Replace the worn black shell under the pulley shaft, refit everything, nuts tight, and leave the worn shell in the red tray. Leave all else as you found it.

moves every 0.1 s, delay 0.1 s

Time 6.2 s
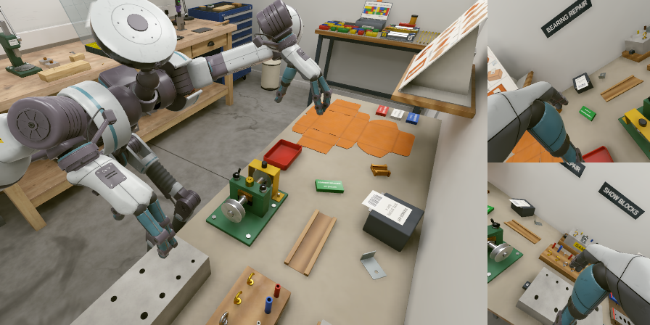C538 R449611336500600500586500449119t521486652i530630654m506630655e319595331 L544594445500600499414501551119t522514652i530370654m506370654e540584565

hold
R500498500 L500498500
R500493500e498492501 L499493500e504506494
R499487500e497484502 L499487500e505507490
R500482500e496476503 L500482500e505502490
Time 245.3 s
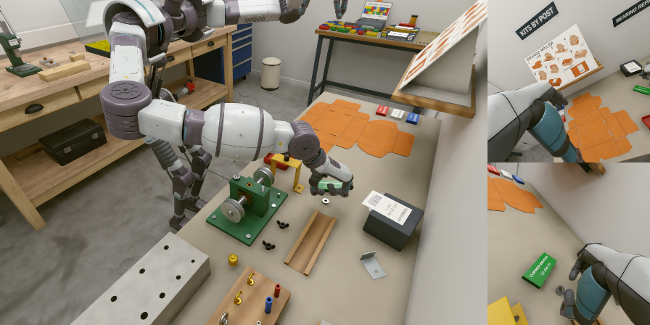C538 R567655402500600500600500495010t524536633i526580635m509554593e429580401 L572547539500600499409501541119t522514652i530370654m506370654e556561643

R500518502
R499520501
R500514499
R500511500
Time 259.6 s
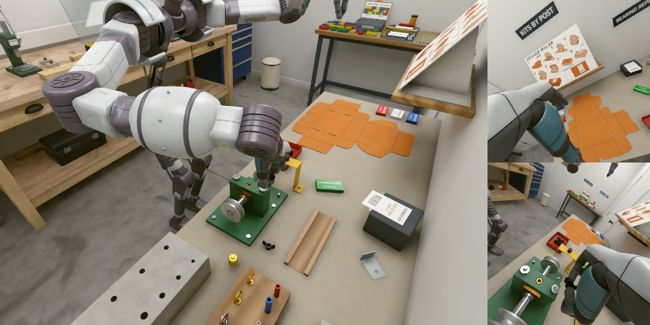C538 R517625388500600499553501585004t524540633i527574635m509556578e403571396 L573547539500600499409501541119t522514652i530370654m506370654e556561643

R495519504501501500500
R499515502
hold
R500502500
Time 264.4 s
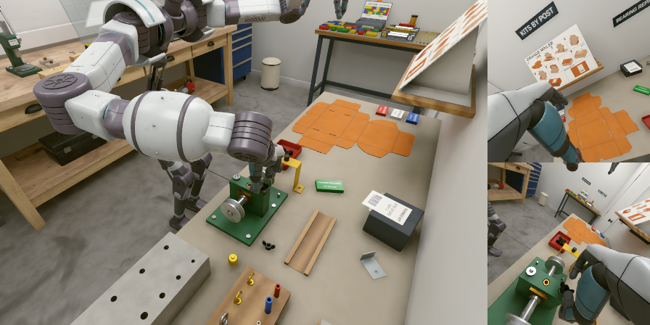C538 R515627389500600500554500584016t525532634i526584635m509554593e398571396 L572547539500600499409501541119t522514652i530370654m506370654e556561643

R504485473500497500500t500501500i500499500m500500501
R506495466500496500500e526497500
R507501464500496500500m500500501e526497502
R505509470499497500500
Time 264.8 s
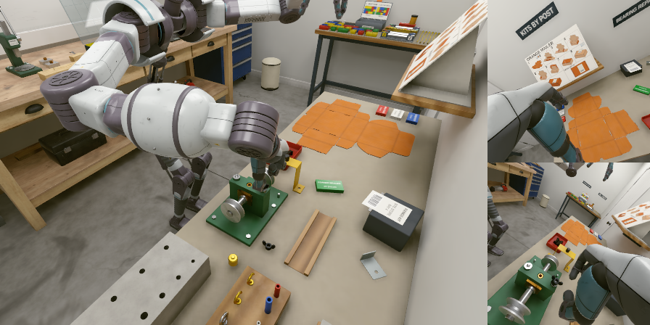C538 R516619381501600500552499585014t525534633i526582635m509554593e404570396 L572547540500600499409501541119t522514652i530370654m506370654e556561643

R503517478499497501500
R502527481499498501500
R504535481499498500500
R503542480499498500500
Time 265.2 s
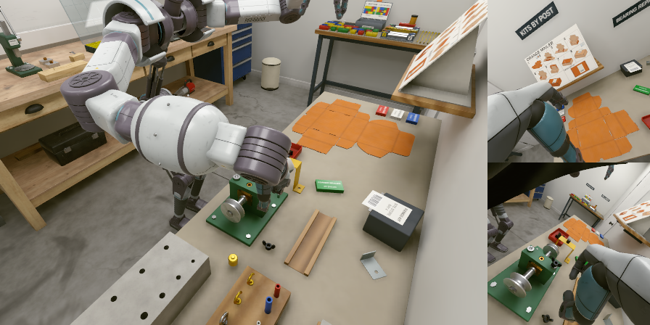C538 R518626369500600501548499588014t525533634i526583635m509554593e414572397 L572547539500600499409501541119t522514652i530370654m506370654e556561643

R504542480499497500500
R503537482e524511506
R502529486499499500500e520507505
R501519491499499500500
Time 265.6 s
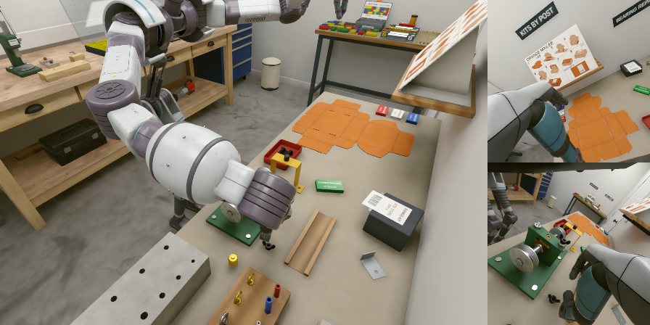C538 R520643360500600501545499589014t525533634i526583635m509554593e424578399 L573547539500600499409501541119t522514652i530370654m506370654e556561643

R501512495
hold
hold
R500500500
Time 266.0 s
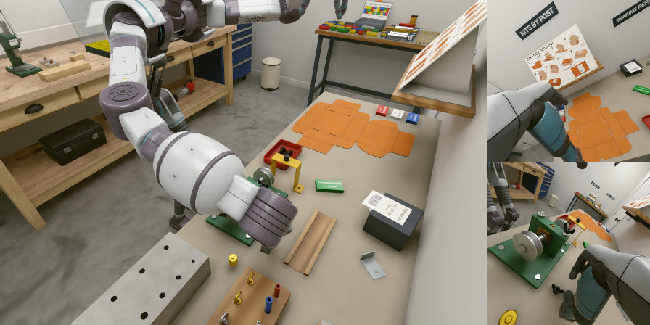C538 R520649358500600501544499590014t525533634i526583635m509554593e429580401 L572547539500600499409501541119t522514652i530370654m506370654e556561643

hold
R500501501
R498506504
R497512507
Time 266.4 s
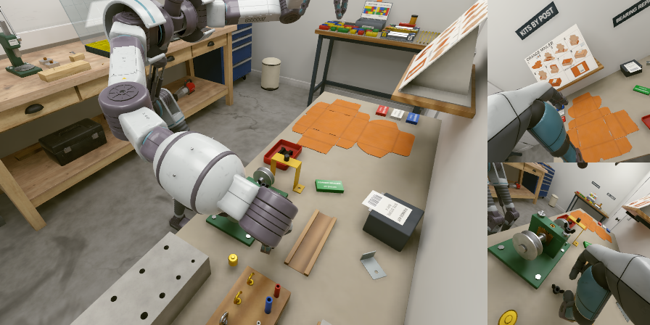C538 R520649358500600500544500590014t525533634i526583635m509554593e429580401 L572547539500600499409501541119t522514652i530370654m506370654e556561643

R497516506500500501500
R498517504
R499517501
R500518500
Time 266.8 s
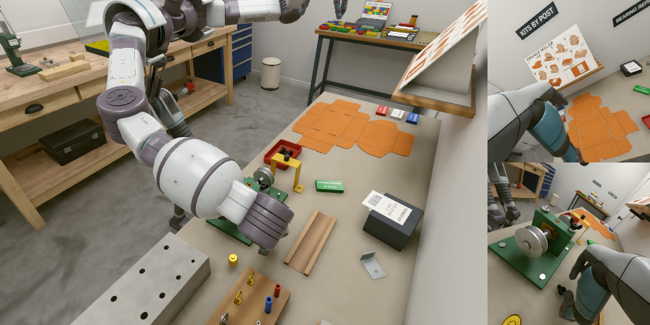C538 R519656360499600500544500590014t525533634i526583635m509554593e427583401 L572547539500600499409501541119t522514652i530370654m506370654e556561643

R501518500
R501517500
R500514500
R499511500t499502500i500498500
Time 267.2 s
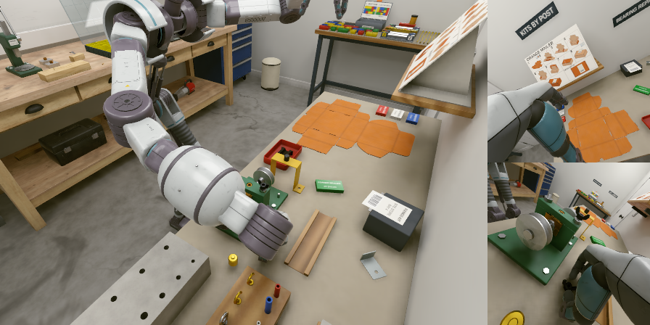C538 R519663360499600500544500590014t525533634i526583635m509554593e429586402 L572547539500600499409501541119t522514652i530370654m506370654e556561643

R500506500t500505500i501495500
Ri500496501
Ri500496501
Rt500502500i500496501
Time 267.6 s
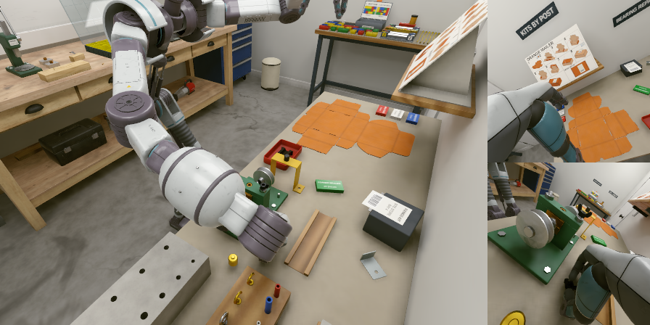C538 R519664360500600500544500590009t524537633i526579634m509554593e429587403 L572547540500600499409501541119t522514652i530370654m506370654e556561643

hold
Rt499502500i500496501
Rt499503500i500496501
Rt500499500i500501501
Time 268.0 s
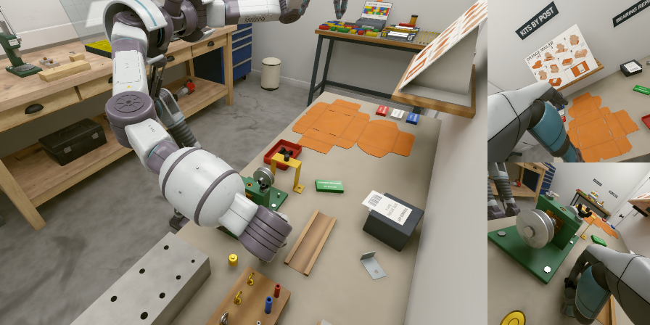C538 R519664360500600500544500590005t524539633i527575634m509554593e429587402 L572547540500600499409501541119t522514652i530370654m506370654e556561643

Rt501500499i500499500m500500499
Rt501502498i500498499m500499496
Ri500498500
Rt500504499i500497500m500500496
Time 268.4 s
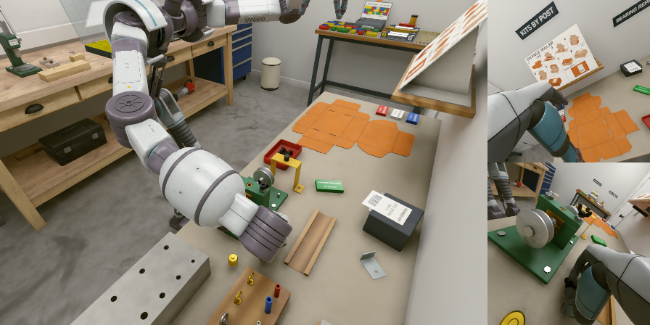C538 R519664360500600500544500590004t524539632i527574634m509554591e429587403 L572547540500600499409501541119t522514652i530370654m506370654e556561643

Rm500500496
Rt500503500m500500496
Rm500500496
Rm500500496
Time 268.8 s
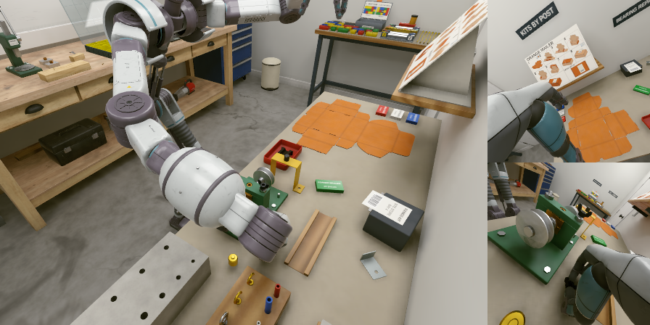C538 R519664360500600500544500590003t524540632i527574634m509554586e429587403 L572547540500600499409501541119t522514652i530370654m506370654e556561643

R499503499m500500496
R499498499
R499490499t500503499m500501497e494491497
R499477499
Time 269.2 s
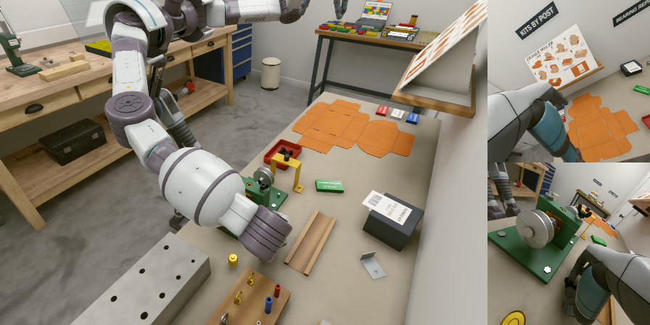C538 R519664360499600500544500590003t524540633i527574635m509554582e429587402 L573547539500600499409501541119t522514652i530370654m506370654e556561643

R499465501t501504499i501496499m500501498
R497455506500501500500
R495448510
R492443512500501500500e472476492
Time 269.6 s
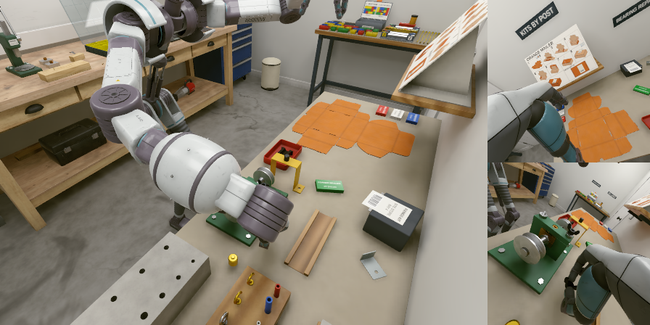C538 R518648362499600500545501590004t525540633i527574635m509555579e424581400 L573547539500600499409501541119t522514652i530370654m506370654e556561643

R491444515500501500500e472476493
R489451521501502500500e469481494
R485461528501502500500e465487495
R480473538501503500500e454490497
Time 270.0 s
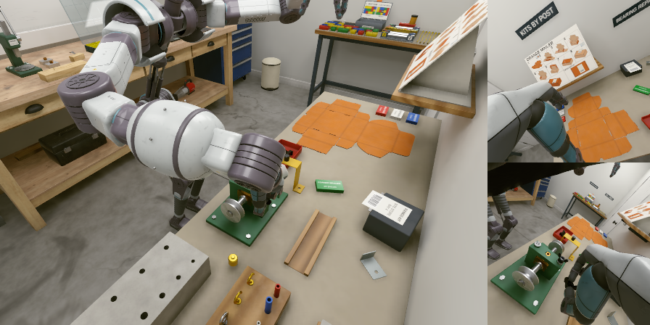C538 R514626369499600499546501589004t525540633i527574635m509555579e411572396 L572547539500600499409501541119t522514652i530370654m506370654e556561643

R475482546502504500500
R472494551502504500500
R473501550502504500500
R478509543502503500500
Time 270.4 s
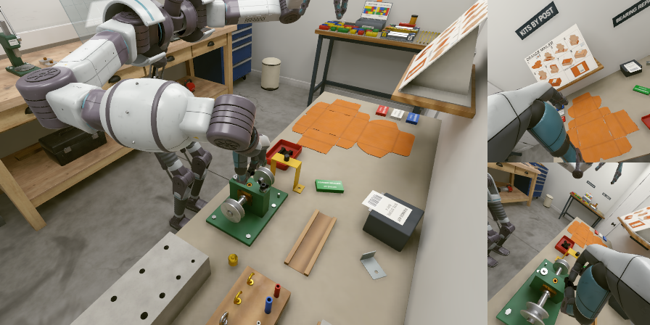C538 R503619388499600499551501586004t525540633i527574635m509555579e391568395 L572547539500600499409501541119t522514652i530370654m506370654e556561643

R483515533502503500500
R489522522
R493526513
R497522505
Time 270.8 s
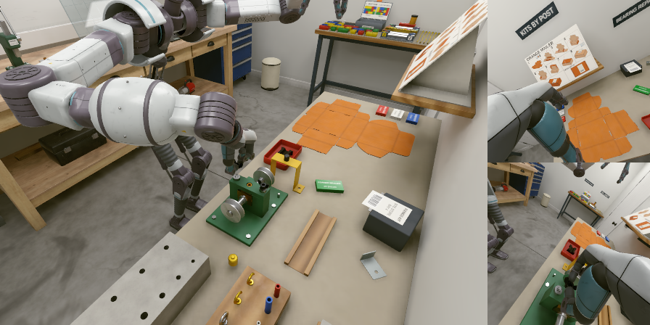C538 R497625401499600499554501584004t525540633i527574635m509555579e378568397 L572547539500600499409501541119t522514652i530370654m506370654e556561643

R499515501
R500508500
hold
hold
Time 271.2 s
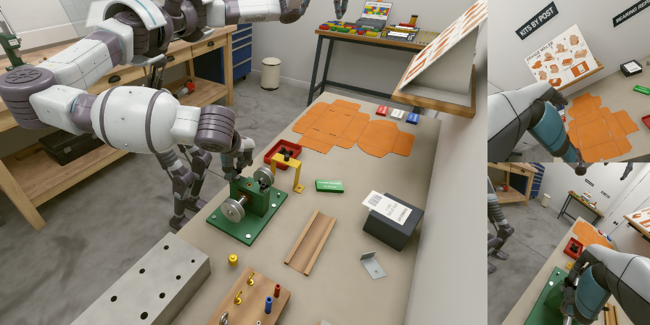C538 R496632402499600501554500584004t525540633i527574635m509555579e377569397 L572547539500600499409501541119t522514652i530370654m506370654e556561643

Ri500495497m500501499
hold
R500501501
R500503501
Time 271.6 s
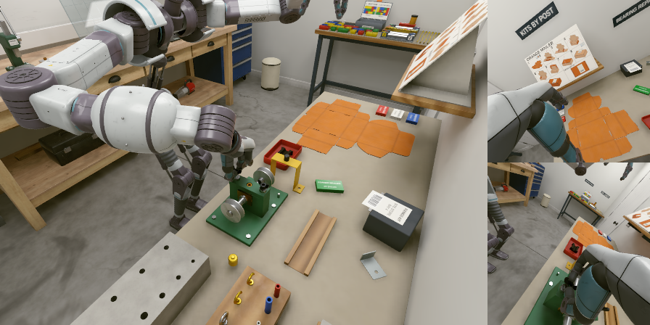C538 R496632402499600501554500584004t525540633i527573635m509556579e377569397 L572547539500600499409501541119t522514652i530370654m506370654e556561643

R500504501
R500504500
R500504500
R500504500
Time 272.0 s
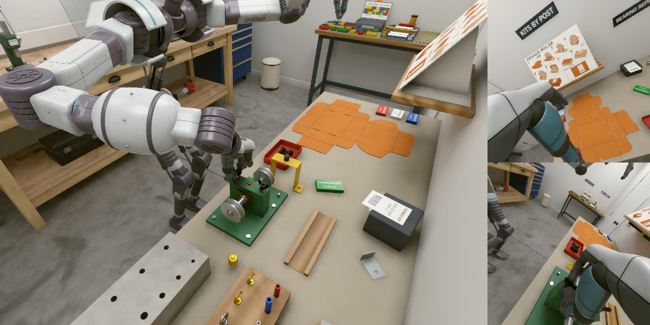C538 R496633402499600501554500584004t525540633i527573635m509556578e377570397 L572547539500600499409501541119t522514652i530370654m506370654e556561643

R500503500
hold
hold
hold
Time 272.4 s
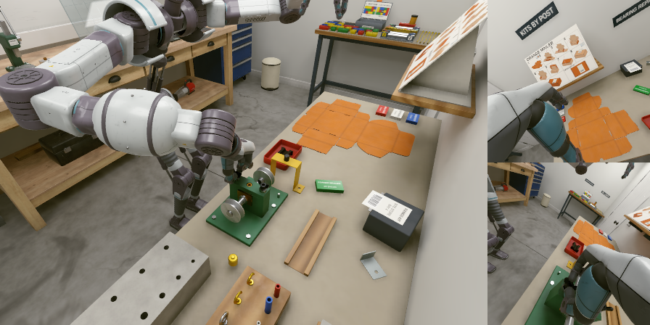C538 R496634402499600501554500584004t525540633i527573635m509556578e377570397 L572547539500600499409501541119t522514652i530370654m506370654e556561643

Rt500503499i500497499
Rt500501500i500499500
Rt500499500i500501500
hold
Ri500501499
Rt500499500
Rt500497500i499503500
Rt500492499i499508500m500499504
Rt500493500i499508501m500498508
Rt500497500m500498509
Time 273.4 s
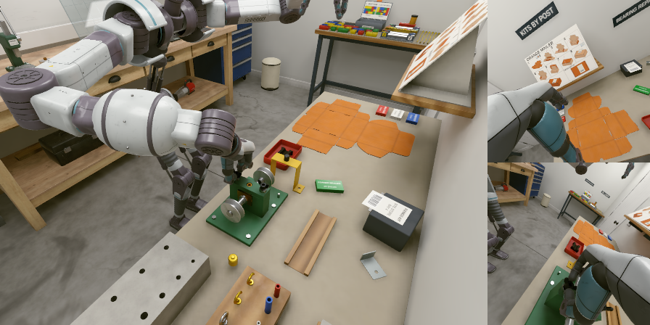C538 R496634402499600501554500584011t524536633i526578635m509556579e377570397 L572547539500600499409501541119t522514652i530370654m506370654e556561643

Rm500499509
Rm500500507
hold
Rm500501502
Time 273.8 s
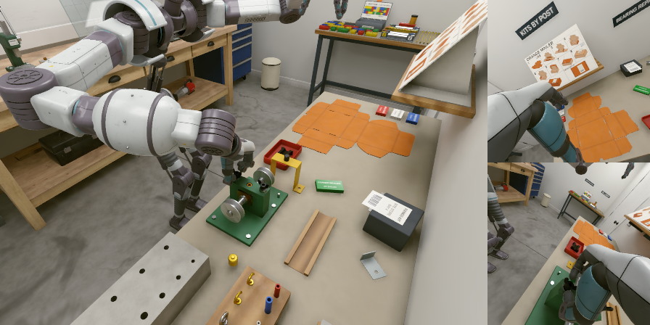C538 R496634402499600501554500584015t524533633i526583635m509554590e377570397 L572547539500600499409501541119t522514652i530370654m506370654e556561643

hold
R500499500
R500493500
R500486500e498493500
R500479500
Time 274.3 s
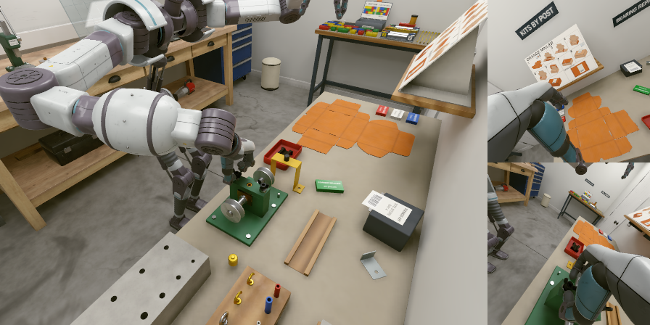C538 R496633402499600501554500584016t524533633i526583635m509554592e377570397 L572547539500600499409501541119t522514652i530370654m506370654e556561643

R500475500
R500479500
R500484500
R500491500
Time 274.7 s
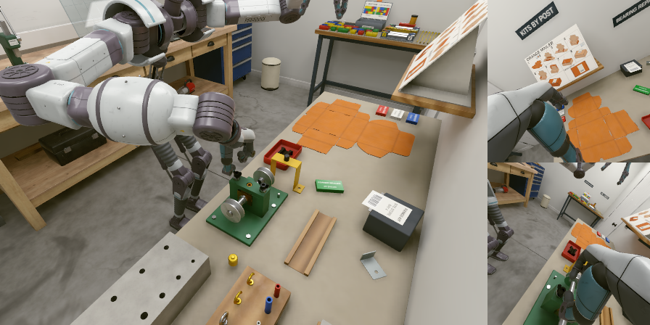C538 R496624402499600500554500584016t524533633i526583635m509554592e377567397 L572547539500600499409501541119t522514652i530370654m506370654e556561643

hold
hold
hold
Rt500499501i500502502m500500501
Rt500492510i500511512m499501514
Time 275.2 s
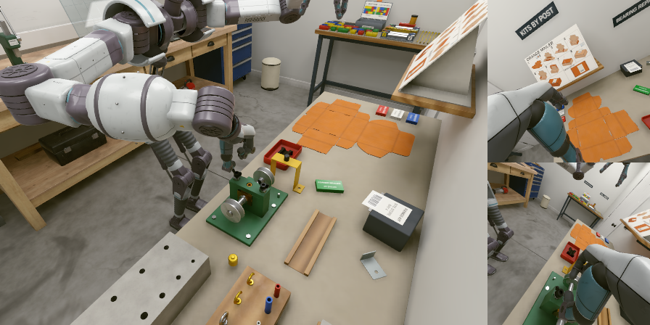C538 R496622402499600500554500584016t524533633i526583635m509554592e377567397 L572547539500600499409501541119t522514652i530370654m506370654e556561643

Rt501479519i501528519m498512539
Rt501462518i505539516m499547557
Rt498464509i507530507m501572546
Rt497475501i507514500m502554524
